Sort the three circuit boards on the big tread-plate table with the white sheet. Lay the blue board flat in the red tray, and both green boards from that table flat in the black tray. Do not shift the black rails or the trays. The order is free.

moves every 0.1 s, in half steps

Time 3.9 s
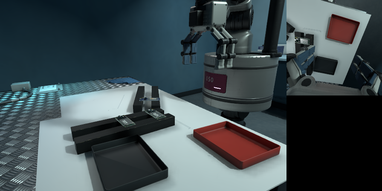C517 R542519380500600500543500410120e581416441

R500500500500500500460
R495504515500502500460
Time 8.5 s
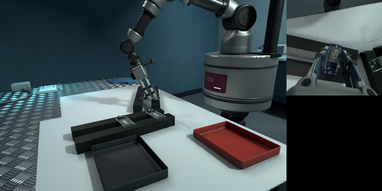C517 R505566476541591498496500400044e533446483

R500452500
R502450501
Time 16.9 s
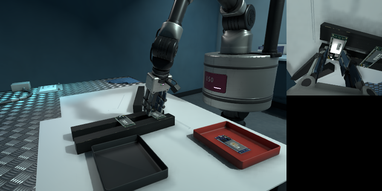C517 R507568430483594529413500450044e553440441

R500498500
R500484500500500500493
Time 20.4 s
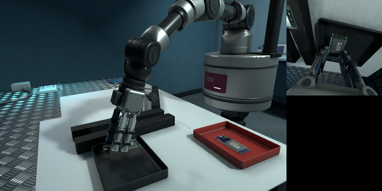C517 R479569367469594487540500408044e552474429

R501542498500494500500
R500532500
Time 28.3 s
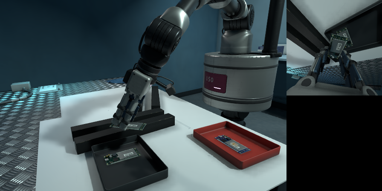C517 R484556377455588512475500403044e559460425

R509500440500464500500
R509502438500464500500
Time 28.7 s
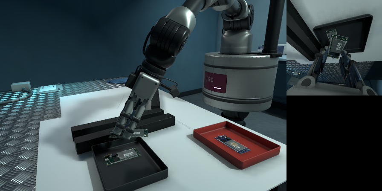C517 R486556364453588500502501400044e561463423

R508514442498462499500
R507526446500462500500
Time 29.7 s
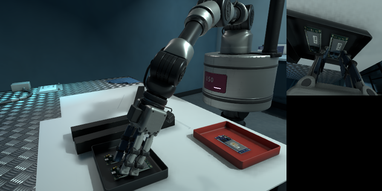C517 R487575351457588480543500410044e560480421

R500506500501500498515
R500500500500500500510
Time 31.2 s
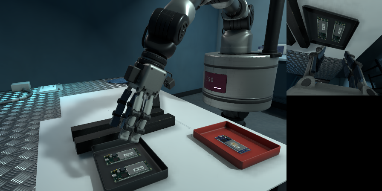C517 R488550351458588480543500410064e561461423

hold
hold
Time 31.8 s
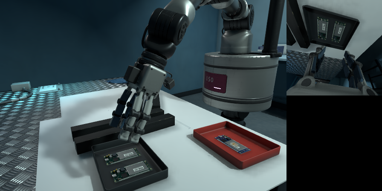C517 R487550351458588480543500410064e561461423

hold
hold
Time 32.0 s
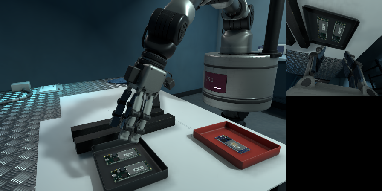C517 R488550351458588480543500410064e561461423

done
